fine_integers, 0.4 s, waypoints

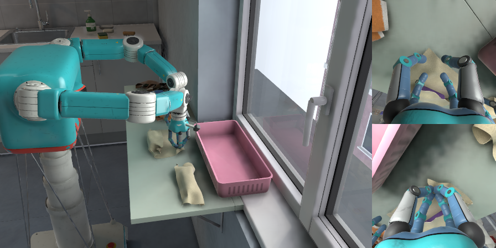R 515 -93 32, 0 0 -100, -100 0 0, 7, tips 0 -9 123, 7 0 123, 0 11 123, -6 0 124. L 530 66 40, -2 0 -100, 99 -11 -2, 43, tips 0 28 123, 28 0 123, 0 -28 123, -28 0 123. Base. Camera 335 -1285 768, 15 87 -47, 98 -18 -1
51450,-9254,3224,22155,-22187,6,691,0,-939,12277,727,0,12338,0,1091,12320,-564,0,12374,53031,6635,4024,-23346,-20883,221,4294,0,2820,12299,2828,0,12294,0,-2814,12297,-2802,0,12277,0,0,0

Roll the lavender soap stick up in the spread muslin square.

51461,-9263,3228,22157,-22188,6,0,0,1192,10812,-2441,0,9766,0,-2033,9951,2505,0,9717,52984,6389,3272,-23342,-20885,218,4285,0,2854,12301,2829,0,12273,0,-2802,12302,-2873,0,12319,-11,-1,1
